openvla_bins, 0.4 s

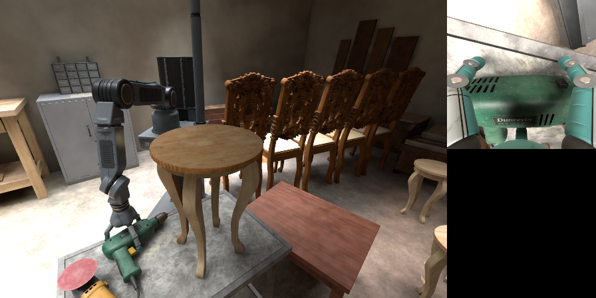R -381 355 842, 1 91 41, 95 -14 28, 137, tips 0 -74 146, 64 37 147, -70 40 147. Camera 1279, 0 -91 -41

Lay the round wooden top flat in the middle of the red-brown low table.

128 76 100 118 122 129 238 128 128 128 128 128 128 133 125 128
